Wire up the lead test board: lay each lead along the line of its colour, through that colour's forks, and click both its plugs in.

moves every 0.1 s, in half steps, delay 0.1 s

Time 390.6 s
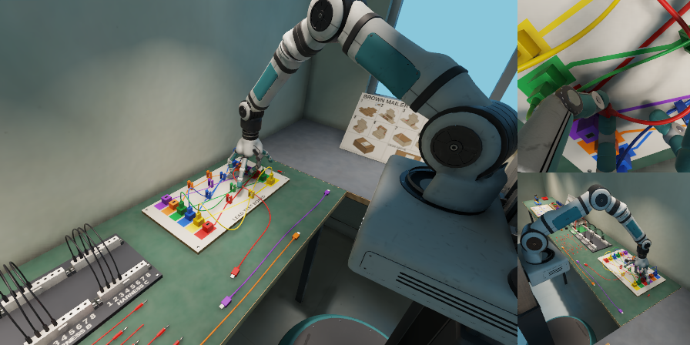C532 R496637464500600500416500555040t500494645i611464630m534546646r491519650l390464630e539500409

R506502505500500502500
R506498505
R508496505
R509492507
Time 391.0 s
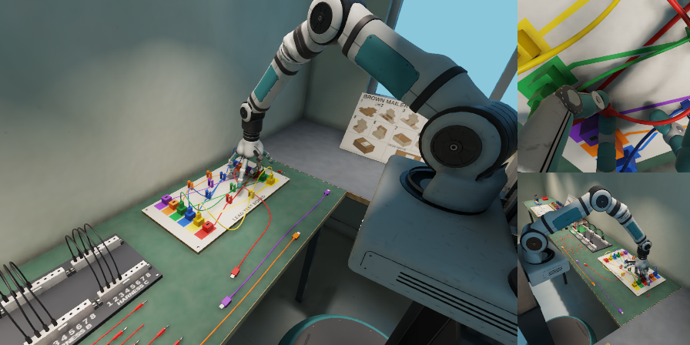C532 R497638465500600500417500555040t500494645i611464630m534546646r491519650l390464630e540501410

R511488507
R511486507
R511488507
R511490507
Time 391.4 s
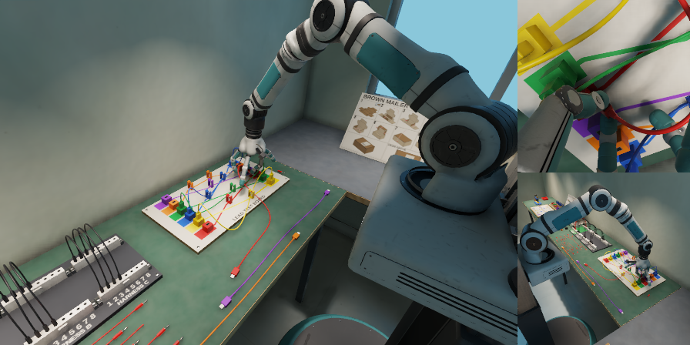C532 R499636467500600500417500555040t500495645i611464630m534546646r493519650l390464630e541500410

R513490509
R511492509
R509496507
R506498505
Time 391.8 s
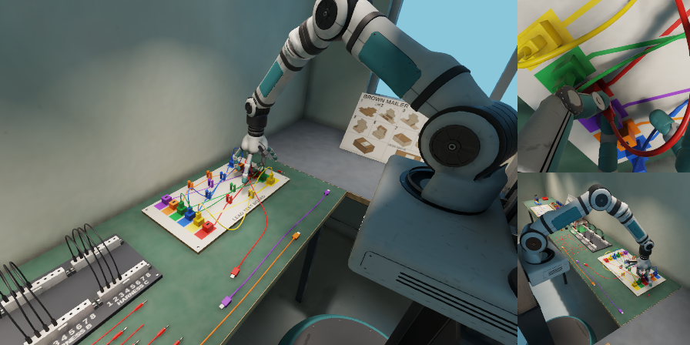C532 R501635469500600500417500555039t500495644i611464630m534546646r493520650l390464630e542499410

R502496502
R498480496502494500500
R495462489502484502500
R495462489504462504500
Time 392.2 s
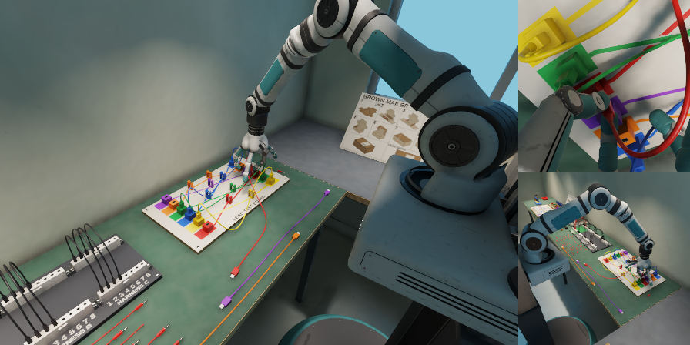C532 R501632469499600500415499552039t500495644i611464630m534546646r493520650l389464630e543498410

R499472494508440505500
R500478498507430507500
R502480498507430509500
R502480498507430509500
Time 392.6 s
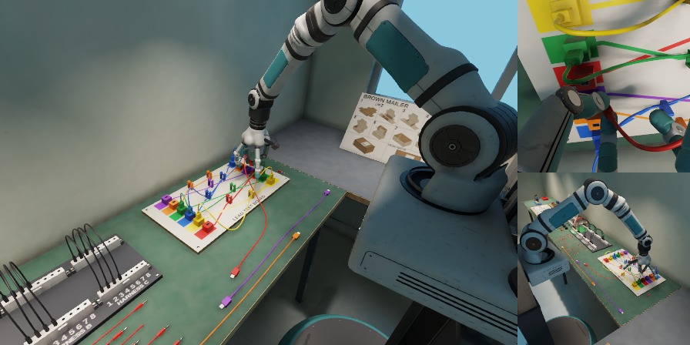C532 R500627468494600503401493510039t500495644i611464630m534546646r493520650l390464630e545492407

R502480496507428507500
R502480498505428509500
R502484500503430508500
R505488507501428510500
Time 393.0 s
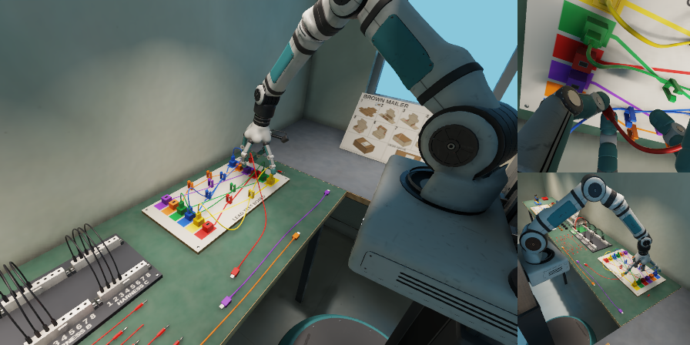C532 R500623467486599502410488458039t500495644i611464630m534546646r493520650l390464630e548488406

R509492511499428510500
R512496515497430510500
R510498515497430510500
R511500513497440508500
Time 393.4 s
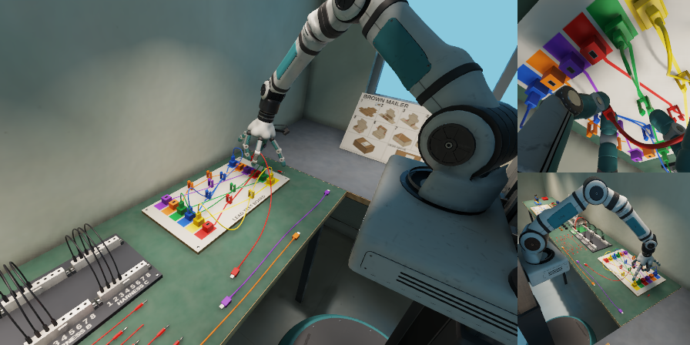C532 R502622470480598491446482418039t500495644i611464630m534546646r493520650l390464630e551490410

R507498509497452508500
R506498505500472504500
hold
hold
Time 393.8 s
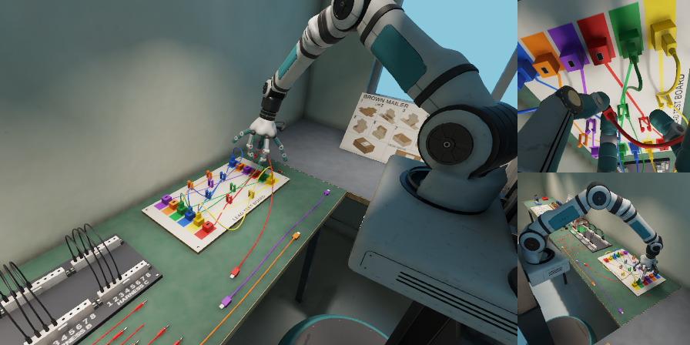C532 R503622472480597484473479406039t500495644i611464630m534546646r493520650l390464630e552494413

hold
R500514500499504494500
R502530502497508488500
R506538505497508488500
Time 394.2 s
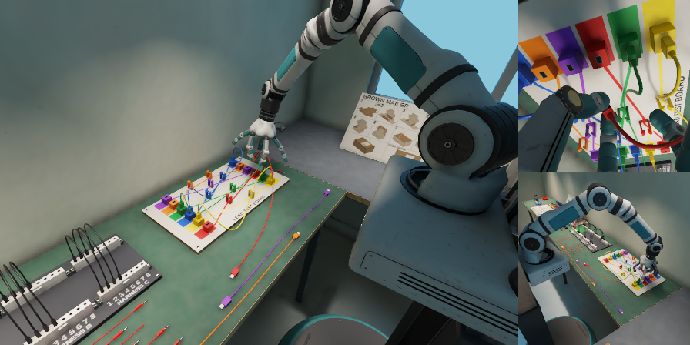C532 R503624472482597484470479407039t500495644i611464630m534546646r493520650l390464630e551495414

R509536509497506492500
R511528511
R511522509
R508512505
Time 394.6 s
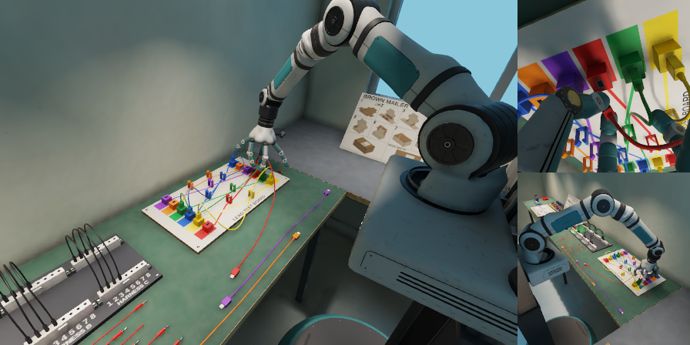C532 R505631474486598483465479409039t500495644i611464630m534546646r493520650l389463630e550502417

hold
hold
hold
R492498501
R485496507
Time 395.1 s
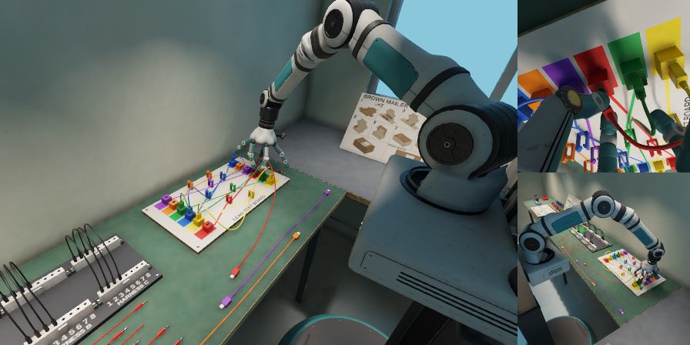C532 R505632475486598483465479408039t500495644i611464630m534546646r493520650l389463630e550504418

R485498508
R487500507
R492506503
R496510502
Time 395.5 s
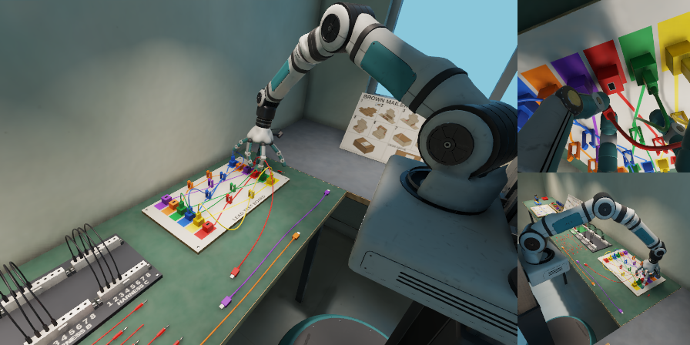C532 R502632477487598483466479408039t500495644i611464630m534546646r493520650l390464630e549506418

R498512502
R498510502
R496506504
R493502505
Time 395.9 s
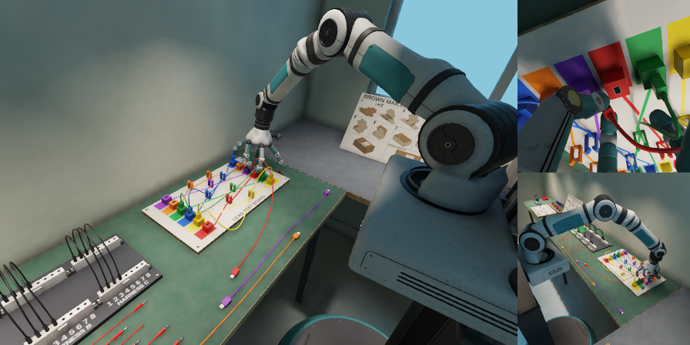C532 R501635477486598483466479408039t500495644i611464630m534546646r493520650l390465630e548509419

R491500505
R491498505
R491498505
R492498503
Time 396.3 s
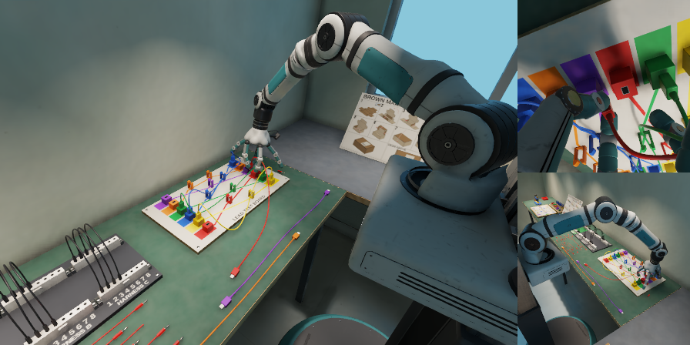C532 R500635479487598483466479408039t500496644i611464630m534546646r493520650l390464630e547511419

hold
hold
R502494496
R507488495
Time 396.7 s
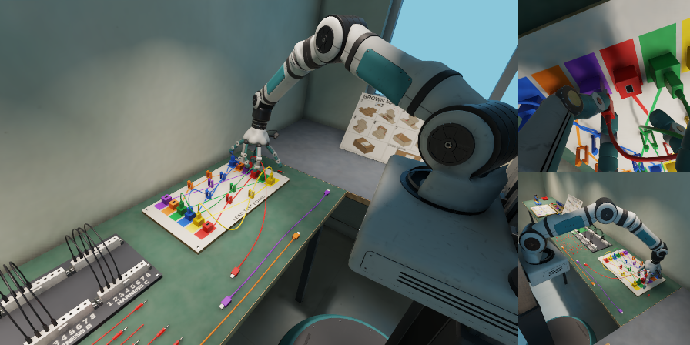C532 R499635479487598483466479408039t500496644i611464630m534546646r493520650l390464630e547512419

R507484493
R509480493
R513484489
R518490486
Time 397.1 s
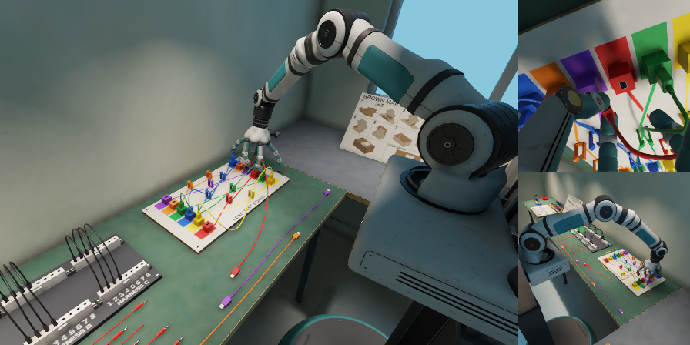C532 R500633478487598483466479408039t500496644i611464630m534546646r493520650l390464630e548508418

R520496484
R517500488
R511502493
R507500495
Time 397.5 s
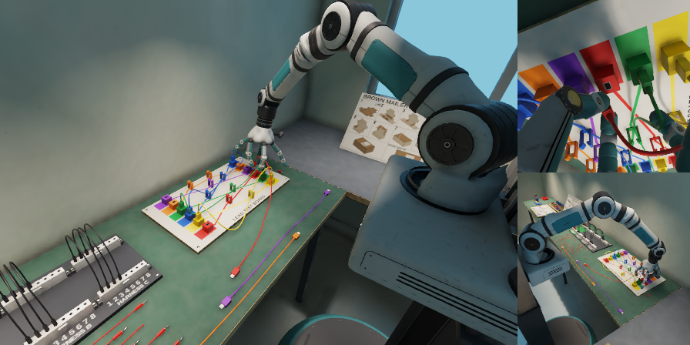C532 R504632475487598483466479408039t500496644i611464630m534546646r493520650l390464630e549505418

hold
R502498498
hold
hold
R500500500491500491500
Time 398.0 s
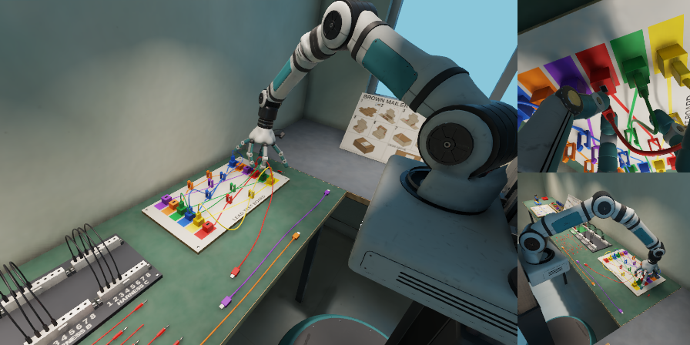C532 R504632475487598483466479408039t500496644i611464630m534546646r493520650l390464630e549504418

R502504500484500482500
R502504500488500485500
R502502498
R500500496
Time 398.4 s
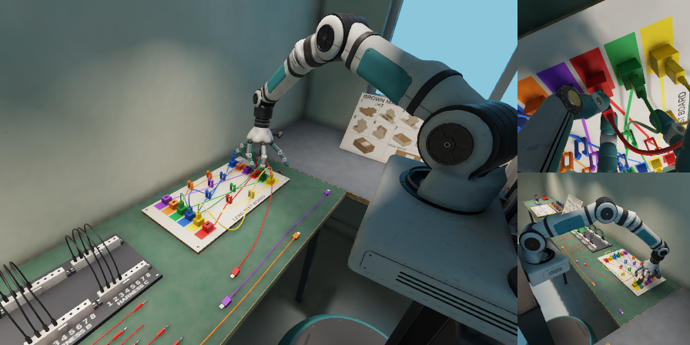C532 R505633475496597475464475410039t500496644i611464630m534546646r493520650l390464630e547511419

R500502496
R500502498
hold
R502500500
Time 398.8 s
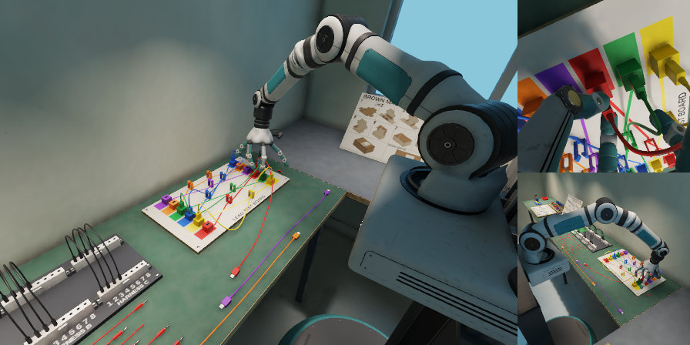C532 R505634475496597475464475410039t500496644i611464630m534546646r493520650l390464630e547512419

hold
hold
hold
R500498496
hold
